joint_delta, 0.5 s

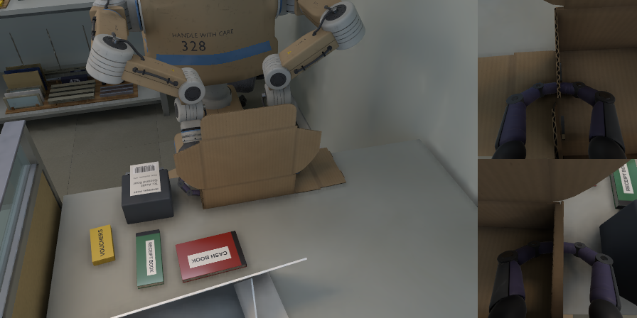R joints 99 5 -119 103 -68 -42 -81, 493 -116 18, 66 -1 -75, -1 -100 0, 4, tips 0 -11 129, 0 10 130. L joints 102 8 -123 109 -63 -38 -80, 467 132 7, 60 -1 -80, -2 -100 0, 0, tips 0 9 130, 0 -5 131. Torso joints 383. Base. Camera 1248 -165 832, -72 15 -67, 21 98 -2

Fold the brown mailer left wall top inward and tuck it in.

R485498491485518490485496t500513491i500478485 L526506518543466513552531t500519501i500479499 B500500500
